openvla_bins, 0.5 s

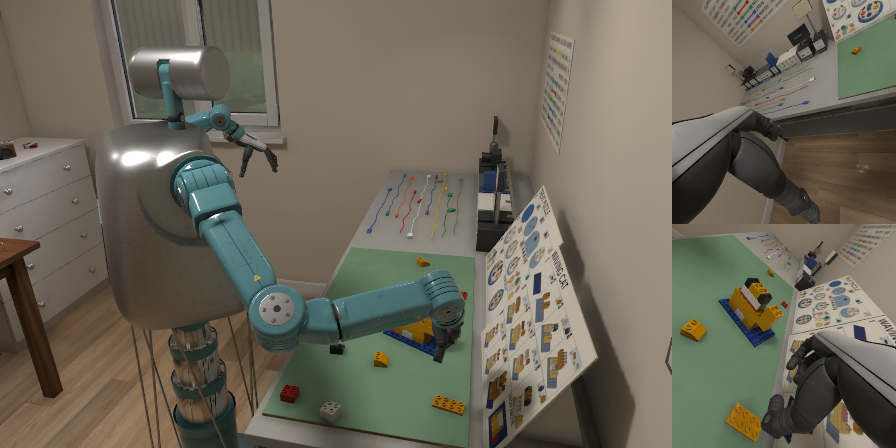R 225 261 1053, 3 92 39, 48 -36 80, 26, tips 16 19 106, 16 76 107, 6 44 74. L -265 -180 1758, 3 92 38, -90 19 -38, 96, tips 15 12 123, 21 -106 124, 4 -106 125. Base. Camera 781, -3 -92 -39

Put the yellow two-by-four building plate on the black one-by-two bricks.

134 186 130 128 124 126 73 127 127 129 128 128 128 128 128 128 128 128 128 128 128 128 255 128 128 128 128 128 128 128 128 128 128 128 128
